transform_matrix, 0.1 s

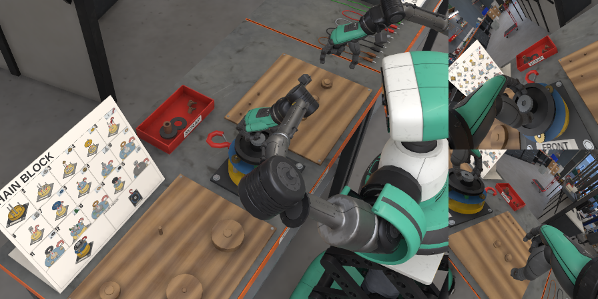R 362 -264 1104, 1 0 -100, 94 34 1, 47, tips 15 4 124, 15 89 126, 7 43 74, -10 40 66, -21 39 59. L 430 63 1039, 0 -1 -100, -98 -21 0, 43, tips 15 -18 125, 24 -75 125, 6 -76 125, -10 -40 66, -22 -39 60. Base. Camera 23 837 2048, 35 -53 -77, -83 -56 0
right matrix: -0.342 0.940 0.013 0.362 0.940 0.342 0.003 -0.264 -0.001 0.014 -1.000 1.104; gripper: 0.047; thumb: 0.015 0.004 0.124; index: 0.015 0.089 0.126; middle: 0.007 0.043 0.074; ring: -0.010 0.040 0.066; little: -0.021 0.039 0.059
left matrix: 0.212 -0.977 0.000 0.430 -0.977 -0.212 -0.011 0.063 0.010 0.003 -1.000 1.039; gripper: 0.043; thumb: 0.015 -0.018 0.125; index: 0.024 -0.075 0.125; middle: 0.006 -0.076 0.125; ring: -0.010 -0.040 0.066; little: -0.022 -0.039 0.060
base: 0.000 0.000 0.000

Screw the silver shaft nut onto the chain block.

right matrix: -0.342 0.940 0.013 0.362 0.940 0.342 0.004 -0.264 0.000 0.013 -1.000 1.104; thumb: 0.015 0.005 0.124; index: 0.015 0.090 0.125; ring: -0.010 0.040 0.065
left matrix: 0.666 -0.746 0.011 0.432 -0.746 -0.666 -0.003 0.064 0.009 -0.006 -1.000 1.041; thumb: 0.016 -0.018 0.124; little: -0.021 -0.039 0.060
